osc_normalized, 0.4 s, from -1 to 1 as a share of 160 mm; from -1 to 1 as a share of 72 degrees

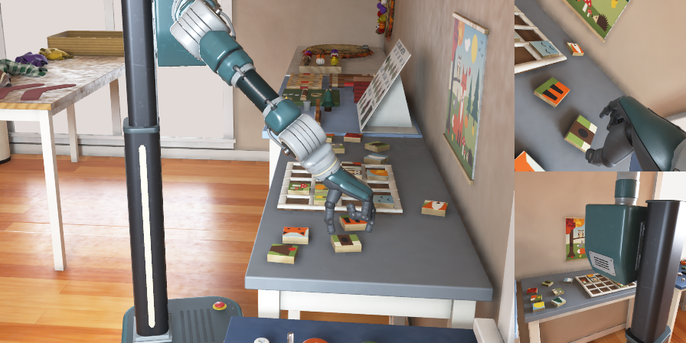R 324 -696 52, 0 0 -100, 100 -6 0, 41, tips 15 9 125, 15 85 126, 6 44 74, -10 40 66, -21 39 60. Base. Camera -55 -1941 589, 14 94 -31, 99 -15 0

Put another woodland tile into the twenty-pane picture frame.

[-0.005, -0.006, -0.003, 0.002, -0.001, -0.006, 0.14, 0.000, 0.000, 0.000, 0.000, 0.000, 0.000, 0.000, 0.000, 0.000, 0.000, 0.000, 0.000, 0.000, 0.000, 0.000, 0.000, 0.000, 0.000]
